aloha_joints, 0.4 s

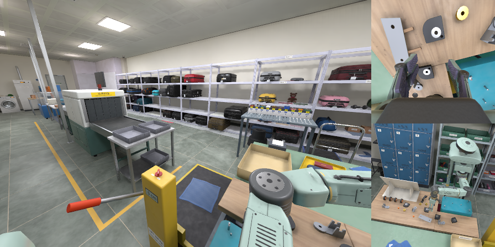R joints -12 103 81 83 -102 -101 34, 717 -284 90, 0 0 -100, -96 28 0, 70. Torso joints 618. Base. Head 37 17. Camera 232 56 534, 76 58 -29, 61 -80 0
[-0.217, 1.796, 1.407, 1.440, -1.774, -1.759, 0.599, 0.58, 0.618, 0.000, 0.000, 0.000, 0.650, 0.293]

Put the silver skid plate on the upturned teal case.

[-0.219, 1.798, 1.406, 1.444, -1.774, -1.759, 0.597, 0.58, 0.618, 0.012, -0.010, 0.023, 0.650, 0.293]
